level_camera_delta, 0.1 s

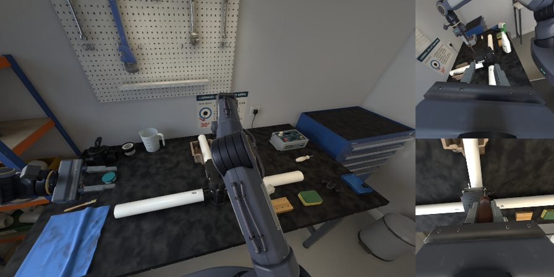R 75 462 575, 0 100 2, 98 0 21, 27. L -301 371 287, 89 30 35, 17 48 -86, 42. Base. Camera 745, 0 60 80, 100 0 0

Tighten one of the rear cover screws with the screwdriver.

R500496502498485500473 L500500501500500500500 B500500500
